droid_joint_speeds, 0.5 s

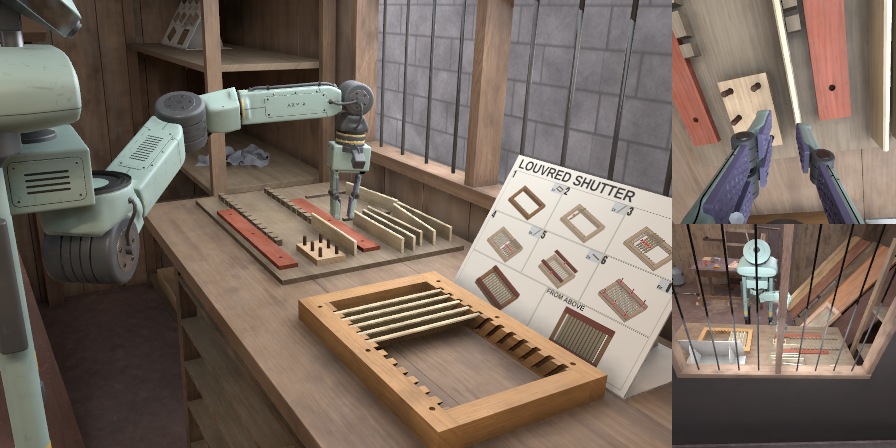R joints -56 113 96 69 -114 -98 -90, 776 212 112, -9 2 -100, 97 -21 -9, 23. Torso joints 618. Base. Camera 122 -995 541, 44 84 -32, 89 -46 1

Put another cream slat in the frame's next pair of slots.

[-0.11, -0.09, 0.05, -0.16, 0.06, 0.17, -0.07, 0.81, -0.001, 0.000, 0.000, 0.000]
